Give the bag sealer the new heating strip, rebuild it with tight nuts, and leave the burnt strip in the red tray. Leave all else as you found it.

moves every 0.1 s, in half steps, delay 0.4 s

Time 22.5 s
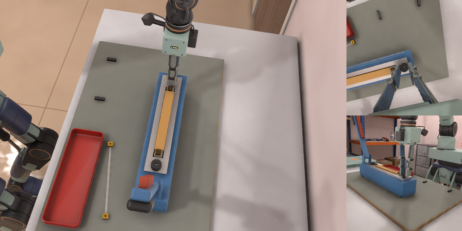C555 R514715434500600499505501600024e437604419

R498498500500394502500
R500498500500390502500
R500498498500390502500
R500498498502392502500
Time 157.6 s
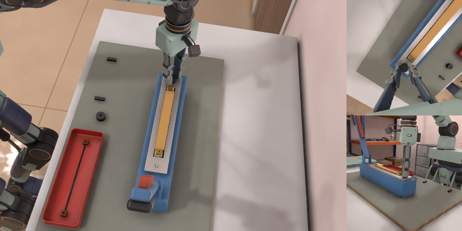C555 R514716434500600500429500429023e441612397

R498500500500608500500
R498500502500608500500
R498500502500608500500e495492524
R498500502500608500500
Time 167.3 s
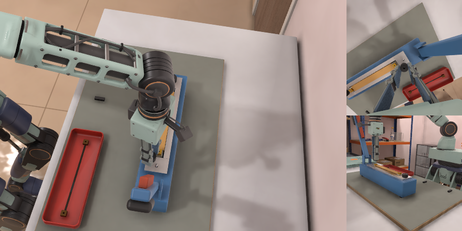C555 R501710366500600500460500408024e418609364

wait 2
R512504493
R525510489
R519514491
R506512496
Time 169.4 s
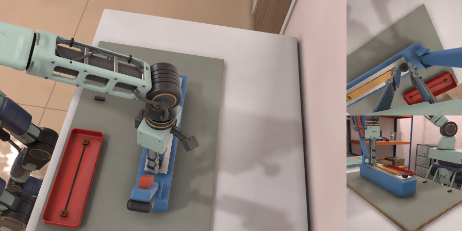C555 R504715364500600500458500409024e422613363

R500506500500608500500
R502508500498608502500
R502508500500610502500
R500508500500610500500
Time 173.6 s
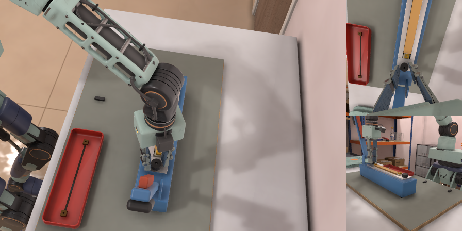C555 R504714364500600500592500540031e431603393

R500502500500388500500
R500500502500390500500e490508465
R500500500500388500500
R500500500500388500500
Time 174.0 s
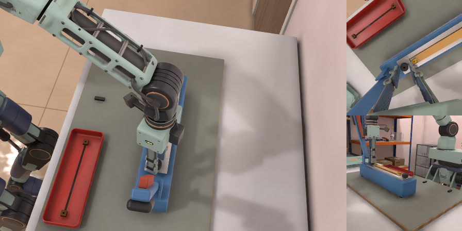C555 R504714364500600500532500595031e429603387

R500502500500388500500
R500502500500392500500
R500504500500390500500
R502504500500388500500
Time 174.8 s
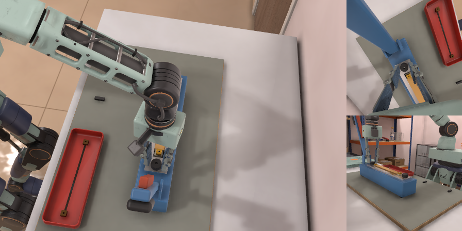C555 R504714364500600500403500523031e425606374

R500502500500438500500e495512480
hold
hold
R500500500500500500485
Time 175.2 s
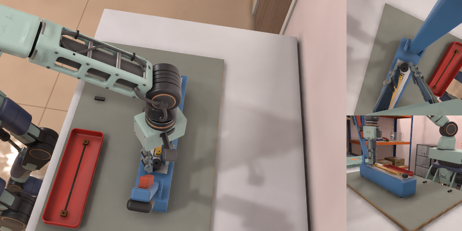C555 R504715364500600500418500443031e424610368

hold
hold
hold
hold
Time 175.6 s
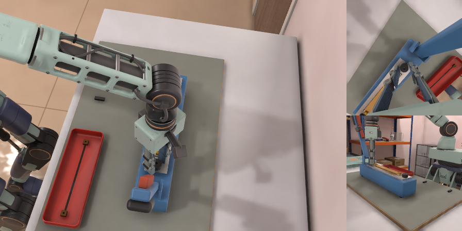C555 R504715364500600500429500429031e423611366

hold
hold
hold
R500500500500546500500
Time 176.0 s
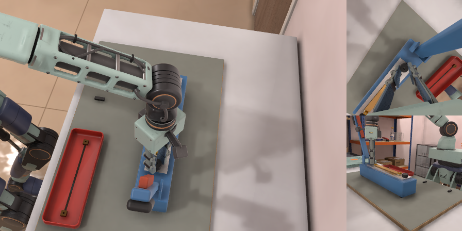C555 R504715364500600500430500429025e423611366

R500502500500592500500
R500502500500606500500
R500502500500606500500
R500502500500608500500
R500502500498610500500
R500502500498606500500
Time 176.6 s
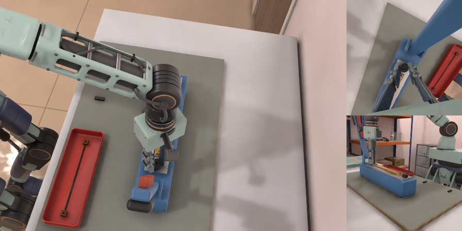C555 R504715364500600500410500457024e424610368

R500502500500606500500
R500502500500608500500
R500502500498608500500e507492524
R500502500498608500500
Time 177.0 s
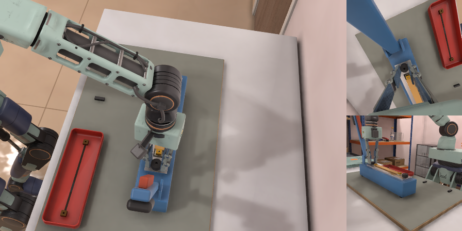C555 R504715364500600500407500536024e426607374

R500502500500610500500
R500502500500610500500
R500502500498610500500
R500502500500608500500
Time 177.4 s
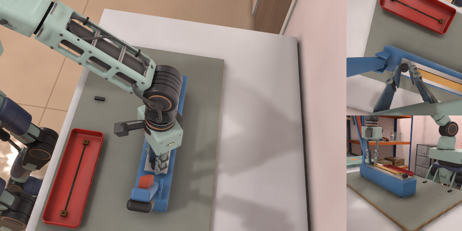C555 R504715364500600500462500592024e427605380

R500502500500608500500
R500502500500606502500
R500502500500610502500
R500502500500606502500
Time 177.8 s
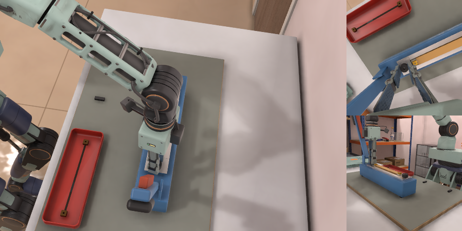C555 R504715364500600500541500591024e429603386

R500502500498608502500
R500502500498608502500
R500502500498608502500
R500502500500610502500
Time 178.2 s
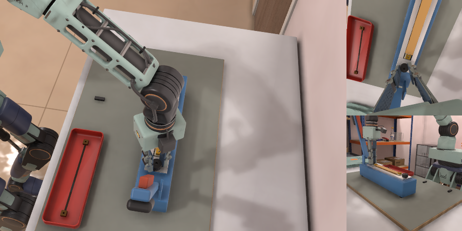C555 R504715364500600501595500532024e432603392

R500502500500602502500e509506519
R500502500500574502500
R500502500500542500510
R500502500500518500506
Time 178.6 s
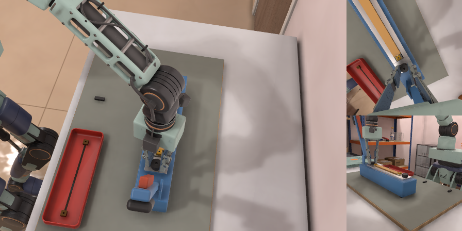C555 R505715364500600500588500452024e434604399

hold
hold
hold
hold
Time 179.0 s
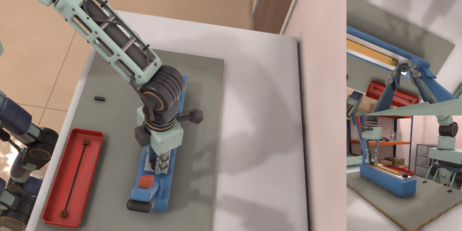C555 R505715364501600500549500413026e436604402

R500500500500454500500
R500498500500408500500
R500494500500390500500
R500494500500390500500
R500494500500390500500
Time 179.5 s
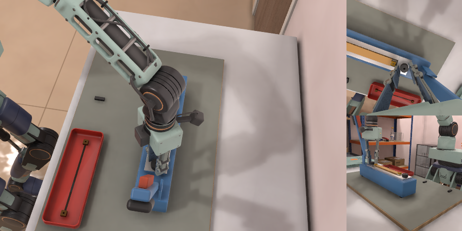C555 R505715364500600500547500412031e436605402

R500496500500390500500
R500496500502388500500
R500496500502390500500
R500498500500390500500
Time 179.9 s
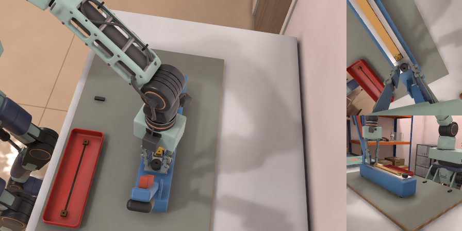C555 R504715364500600500595500468031e434603397

R500500500500388500500
R500500500502388500500
R500500500502390500500
R500500500500392500500e488504467
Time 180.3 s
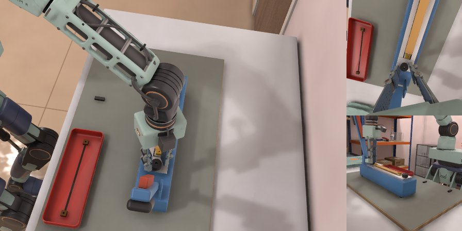C555 R505714364500600500587500549031e431603391

R500500500500390500500
R500500500500388500500
R500500500500390500500
R500500500502392500500
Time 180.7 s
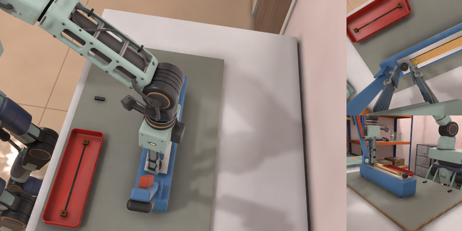C555 R504714364500600500522500598031e429603386

R500502500502388500500
R500504500500388500500
R500504500500390500500
R500504500500392500500
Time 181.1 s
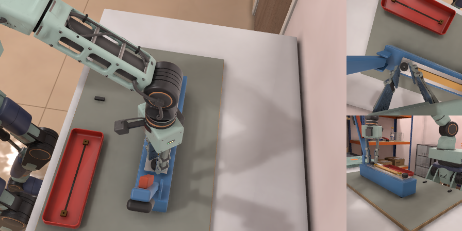C555 R504714364500600500443500582031e426604379

R500504500500390500500
R500504502500388500500e490520465
R500504500500398500500
R500502498500438500500
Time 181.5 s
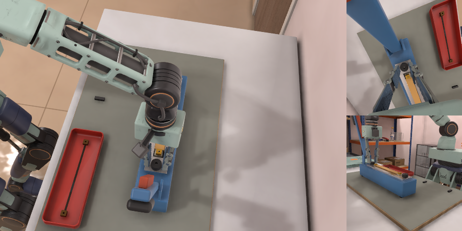C555 R504714364500600500401500513031e425607373

R500502500500476500500
hold
R500500500500502500486
hold
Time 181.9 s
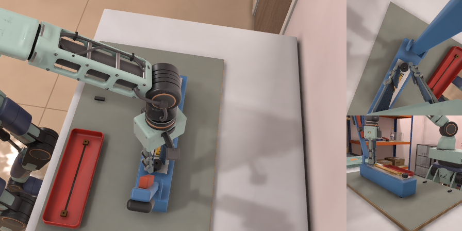C555 R504715364500600500423500437031e423611366

hold
R500500500
hold
hold
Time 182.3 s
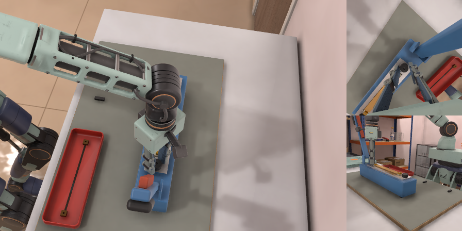C555 R504715364500600500430500429030e423611366

hold
hold
R500500500500544500500
R500500500500590500500
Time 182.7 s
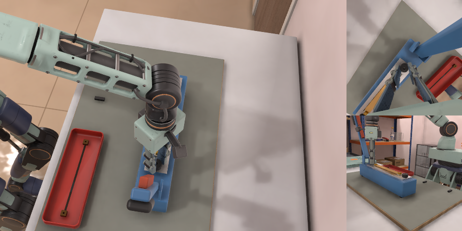C555 R504715364500600500429500429025e423611366

R500500500500608500500
R500500500500610500500
R500500500500610500500
R500500500500610500500
R500500500500608500500
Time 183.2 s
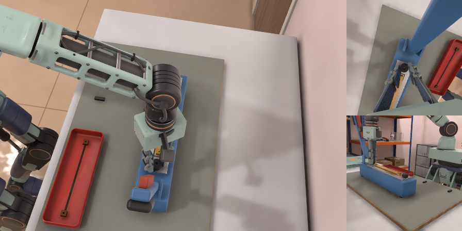C555 R504715364500600500406500465025e424610368

R500500502498606500500
R500500502498608500500
R500500500500606500500
R500502500500608500500
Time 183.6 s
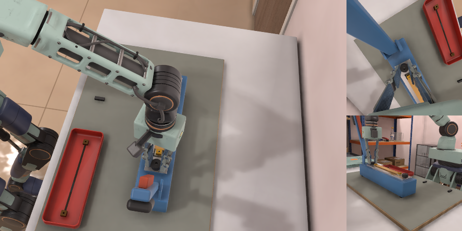C555 R504715364500600501411500545025e426607374

R500502500498608500500
R500502502498608500500e509496523
R500502500500606500500
R500502500500606500500
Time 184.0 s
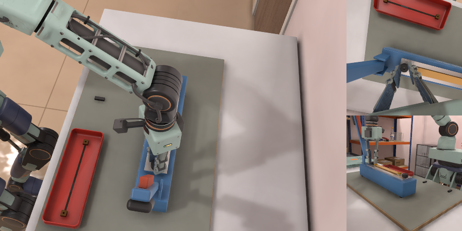C555 R504715364500600500472500596025e428605381

R500502500500610502500
R500502500500610502500
R500502500500608502500
R500502500498610502500
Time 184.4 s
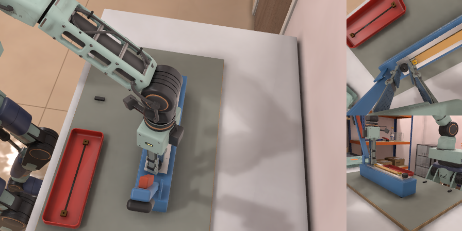C555 R504715364501600500550500587025e429603386

R500502500498608502500
R500502500500608502500
R500502500500608502500
R500502500500608502500
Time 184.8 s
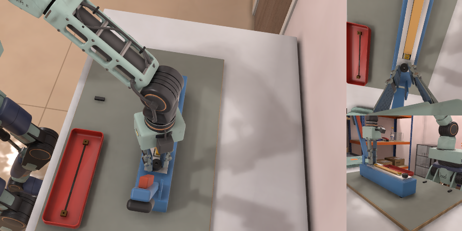C555 R504715364500600501598500522025e432603392

R500502500500602502500
R500502500500574502500
R500502500500540502510
R500502500500518502506
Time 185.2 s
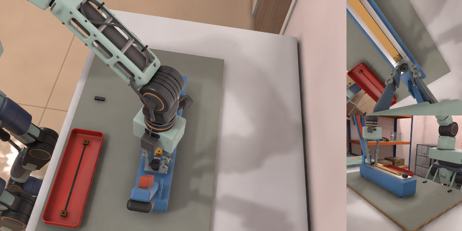C555 R505715364501600500583500444025e434604399

hold
R500500500
hold
hold
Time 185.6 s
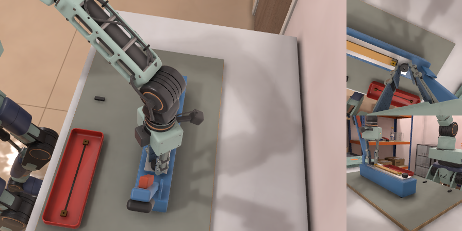C555 R505716364500600500548500412032e436605403

R500498500500452498500
R500496500500406498500
R498494498500390500500
R500496500500390500500
R500496500500390500500
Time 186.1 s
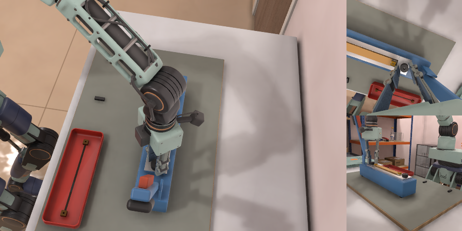C555 R505716364500600500551500414031e436605403

R500496500500390500500
R500496500502388500500e486496465
R500496500502390500500
R500496500500390500500
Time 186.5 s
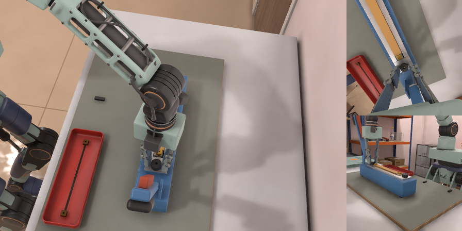C555 R505715364500600500598500478031e434603398

R500498502500392500500
R500500500500388500500
R500500498500390500500
R500500500502390500500
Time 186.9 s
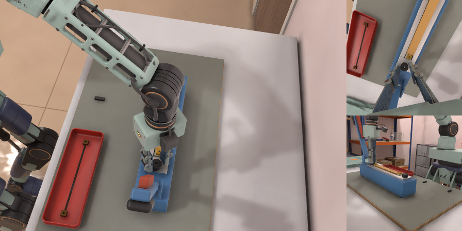C555 R504714364500600500582500558031e431603391

R500500502502390500500
R500500500500390500500e488508467
R500500500500390500500
R500502500500388500500
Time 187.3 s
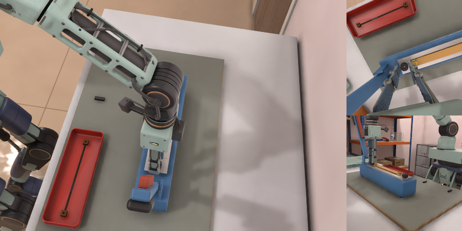C555 R504714364500600500512500599031e429603386

R500502500500390500500
R500504500500390500500
R500504500500390500500
R500504500500388500500
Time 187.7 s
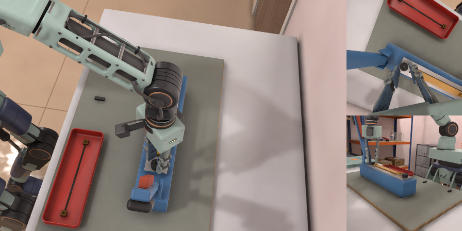C555 R504714364500600500434500575031e426605379

R500504500500388500500
R500504500502392500500
R500504500500398502500
R500502500500434500500
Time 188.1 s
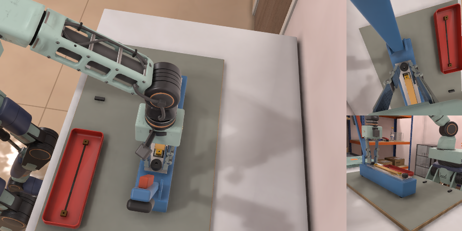C555 R504714364500600500400500502031e425607373

hold
R500502500500498500500
R500502498500500500486
R500500500
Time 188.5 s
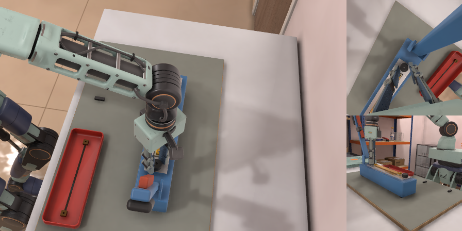C555 R504715364500600500427500432031e423610367

hold
hold
hold
R500500500500502500492
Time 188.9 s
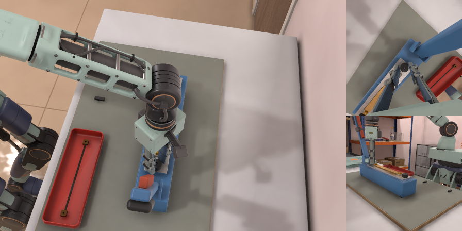C555 R504715364500600500430500429028e423611367

hold
hold
R500500500500544500500e502498504
R500500500500588500500
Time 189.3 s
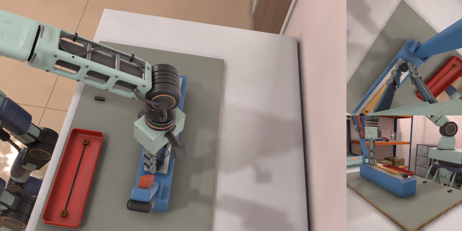C555 R504715364500600500430500429023e423611367

R500500500500602500500
R500500500500602500500
R500500500500604500500
R500500502500604500500
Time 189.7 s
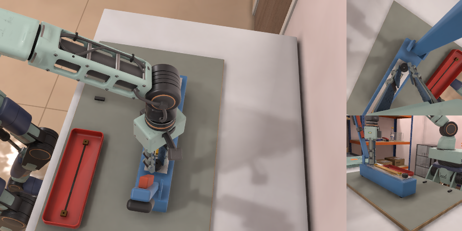C555 R504715364500600500415500447023e423610367

R500500502500604500500
R500500502500604500500
R500500502500604502500
R500500502500604502500
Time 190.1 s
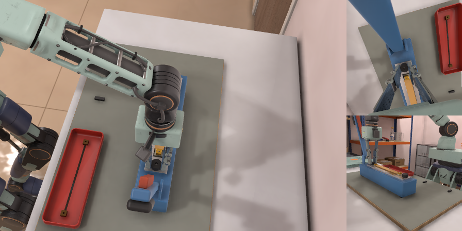C555 R504715364500600500403500522023e425607373

R500500502500604500500
R500500502500606500500
R500500502500604502500
R500500502500604502500
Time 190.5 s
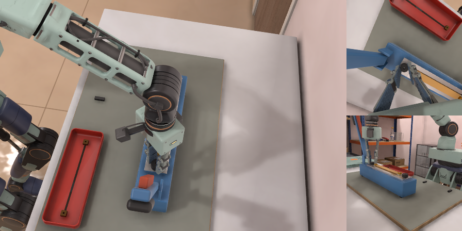C555 R504715364500600500447500585023e427605379

R500500500500604500500e509498521
R500500500500602500500
R500500500500604500500
R500502502500604502500
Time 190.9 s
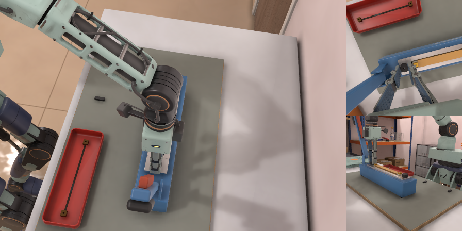C555 R504715364500600500524500597023e429604385

R500502500500604502500
R500502500500604502500
R500502500500604502500
R500502500500604502500
